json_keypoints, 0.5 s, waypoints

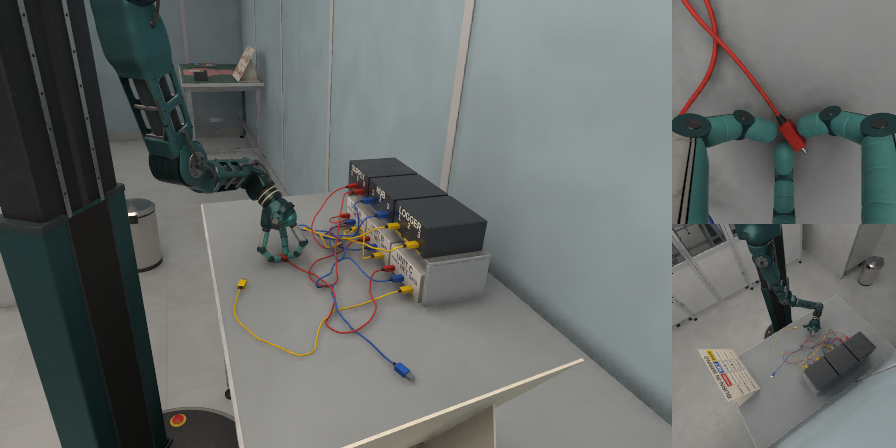R 245 287 3, 21 -12 -97, -95 19 -23, 20, tips 0 -16 135, 19 11 138, -14 8 135. Base. Camera 590 -701 596, -19 88 -42, 97 23 3
{"arm": {"points": [219.8, 301.4, 119.2, 264.4, 283.4, 7.4, 226.5, 290.9, -1.8], "thumb": [0.0, -16.4, 134.7], "index": [19.1, 11.0, 138.3], "middle": [-13.8, 8.0, 135.3]}, "base": [0.0, 0.0, 0.000]}

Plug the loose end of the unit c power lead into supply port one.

{"arm": {"points": [217.0, 303.0, 131.7, 262.3, 284.8, 20.2, 222.8, 292.6, 10.5], "thumb": [0.0, -19.4, 136.5], "index": [17.1, 10.0, 137.3], "middle": [-16.8, 9.0, 136.3]}}
